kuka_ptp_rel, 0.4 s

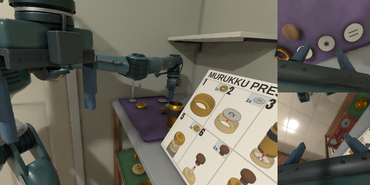R joints 113 12 -91 89 -67 94 -103, 416 15 230, 0 0 -100, 0 100 0, 110. L joints 83 27 87 59 99 92 108, 353 687 57, 0 0 -100, -25 97 0, 74. Torso joints 313. Camera 628 -105 330, -50 82 -28, 85 53 3

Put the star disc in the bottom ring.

L: PTP_REL {A1 -0.15, A2 1.08, A3 0.26, A4 -0.86, A5 0.09, A6 -0.04, A7 -1.99}
